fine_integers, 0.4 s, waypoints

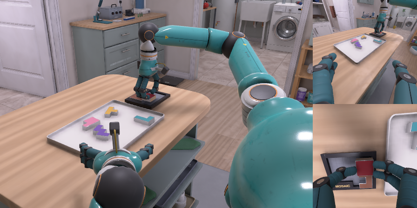R 460 -476 37, -1 0 -100, 32 95 0, 33, tips 0 -25 130, 12 24 130, -12 24 130. L 419 -36 96, 36 -87 -34, -93 -38 -2, 126, tips 0 75 145, 12 -74 147, -12 -74 147. Base. Camera 216 456 461, 20 -88 -43, -97 -23 1
46039,-47635,3745,-5087,-30941,45,3251,0,-2535,12963,1152,2427,13043,-1151,2427,13043,41939,-3587,9646,17796,-12151,12715,12610,0,7514,14544,1152,-7410,14652,-1152,-7410,14652,0,0,0

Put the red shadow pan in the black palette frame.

46059,-47867,2920,-5098,-30946,-66,1784,0,-2087,12778,1152,2057,12924,-1151,2057,12924,41943,-3588,9643,17796,-12151,12714,12610,0,7516,14543,1152,-7410,14652,-1151,-7410,14652,-4,1,0
